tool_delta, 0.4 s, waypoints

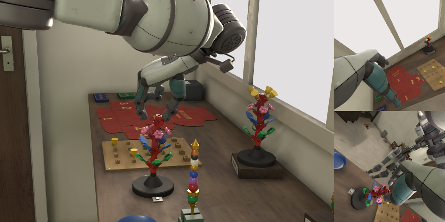R -23 276 948, -15 94 31, -98 -11 -14, 18, tips 21 30 153, 23 83 155, 9 55 83. L -212 -74 1424, 0 100 0, -97 0 -24, 119, tips 22 14 152, 30 -130 154, 6 -130 154. Camera 463, 1 27 96, 100 -2 0

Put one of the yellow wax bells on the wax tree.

R498501493501499500499t500502500i500501500m500500508 L500500500500500500500
